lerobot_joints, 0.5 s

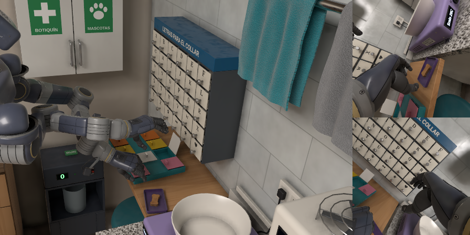R joints -66 77 81 127 -16 -80 -74, 512 -125 302, 56 12 -82, 78 25 57, 69, tips 15 5 125, 21 89 125, 4 89 125, -13 90 121, -27 90 109. L joints 16 64 -106 102 -2 -64 60, 479 -77 94, 52 3 -85, -62 70 -35, 27, tips 15 -18 125, 15 -76 126, 6 -43 74, -10 -42 64, -22 -41 58. Torso joints 660. Camera 123 -1153 965, 37 80 -47, 92 -39 7
{"right_j1.pos": -66.3, "right_j2.pos": 76.6, "right_j3.pos": 81.4, "right_j4.pos": 127.4, "right_j5.pos": -15.8, "right_j6.pos": -80.4, "right_j7.pos": -73.8, "right_grip.pos": 72, "right_thumb_x.pos": 15.4, "right_thumb_y.pos": 4.5, "right_thumb_z.pos": 124.6, "right_index_x.pos": 20.6, "right_index_y.pos": 88.9, "right_index_z.pos": 125.3, "right_middle_x.pos": 4.0, "right_middle_y.pos": 88.9, "right_middle_z.pos": 125.5, "right_ring_x.pos": -12.6, "right_ring_y.pos": 89.8, "right_ring_z.pos": 121.4, "right_little_x.pos": -27.1, "right_little_y.pos": 90.3, "right_little_z.pos": 108.8, "left_j1.pos": 16.2, "left_j2.pos": 63.7, "left_j3.pos": -106.1, "left_j4.pos": 101.9, "left_j5.pos": -2.5, "left_j6.pos": -63.6, "left_j7.pos": 60.2, "left_grip.pos": 28, "left_thumb_x.pos": 14.7, "left_thumb_y.pos": -17.8, "left_thumb_z.pos": 124.6, "left_index_x.pos": 14.9, "left_index_y.pos": -75.7, "left_index_z.pos": 125.5, "left_middle_x.pos": 6.4, "left_middle_y.pos": -43.5, "left_middle_z.pos": 73.9, "left_ring_x.pos": -9.7, "left_ring_y.pos": -41.9, "left_ring_z.pos": 63.8, "left_little_x.pos": -21.9, "left_little_y.pos": -41.0, "left_little_z.pos": 57.5, "t1.pos": 660.4}

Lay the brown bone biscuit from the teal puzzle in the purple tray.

{"right_j1.pos": -66.4, "right_j2.pos": 76.6, "right_j3.pos": 81.4, "right_j4.pos": 127.4, "right_j5.pos": -15.8, "right_j6.pos": -80.4, "right_j7.pos": -73.8, "right_grip.pos": 72, "right_thumb_x.pos": 15.2, "right_thumb_y.pos": 4.6, "right_thumb_z.pos": 124.5, "right_index_x.pos": 20.6, "right_index_y.pos": 88.9, "right_index_z.pos": 125.3, "right_middle_x.pos": 4.1, "right_middle_y.pos": 89.0, "right_middle_z.pos": 125.4, "right_ring_x.pos": -12.5, "right_ring_y.pos": 89.5, "right_ring_z.pos": 121.2, "right_little_x.pos": -27.2, "right_little_y.pos": 91.4, "right_little_z.pos": 108.6, "left_j1.pos": 19.8, "left_j2.pos": 61.5, "left_j3.pos": -109.2, "left_j4.pos": 106.4, "left_j5.pos": -10.7, "left_j6.pos": -65.5, "left_j7.pos": 62.7, "left_grip.pos": 28, "left_thumb_x.pos": 14.8, "left_thumb_y.pos": -17.4, "left_thumb_z.pos": 124.6, "left_index_x.pos": 14.9, "left_index_y.pos": -75.7, "left_index_z.pos": 125.5, "left_middle_x.pos": 6.4, "left_middle_y.pos": -43.5, "left_middle_z.pos": 74.1, "left_ring_x.pos": -9.7, "left_ring_y.pos": -40.2, "left_ring_z.pos": 66.5, "left_little_x.pos": -21.0, "left_little_y.pos": -39.2, "left_little_z.pos": 59.2, "t1.pos": 660.3}
